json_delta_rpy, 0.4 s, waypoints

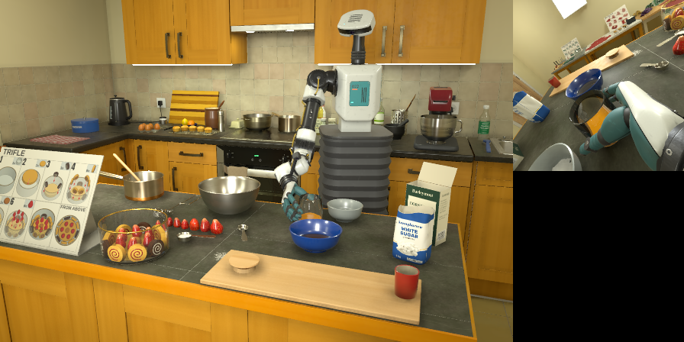R 678 -253 59, 57 72 -40, 78 -62 1, 96, tips 15 -12 123, 21 106 124, 4 106 126, -13 107 122, -28 104 102. Base. Camera 2084 -346 557, -97 -6 -25, -6 100 -1

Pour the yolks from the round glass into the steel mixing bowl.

{"arm": {"position": {"x": -1.0, "y": -1.4, "z": 0.0}, "rotation": {"roll": -0.1, "pitch": 0.1, "yaw": 0.0}, "thumb": {"thumb_x": 0.1, "thumb_y": 0.0, "thumb_z": 0.1}, "index": {"index_x": -0.1, "index_y": 0.0, "index_z": 0.2}, "middle": {"middle_x": 0.0, "middle_y": 0.2, "middle_z": 0.0}, "ring": {"ring_x": 0.0, "ring_y": 0.2, "ring_z": 0.0}, "little": {"little_x": 0.1, "little_y": 0.1, "little_z": 0.0}}}
